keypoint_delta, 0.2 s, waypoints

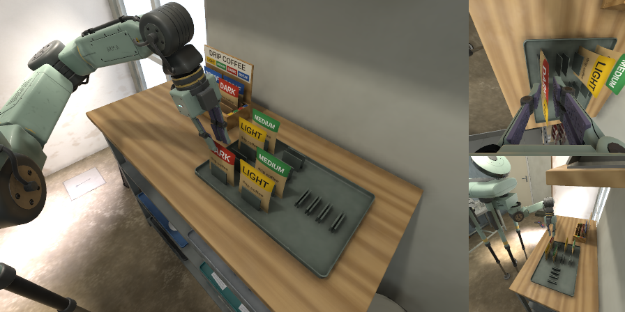R -36 357 411, 31 95 -6, 68 -17 71, 22. Base. Camera 502, 1 71 71, 100 -2 0

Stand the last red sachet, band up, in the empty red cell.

R504516499501500500501499500 B500500500
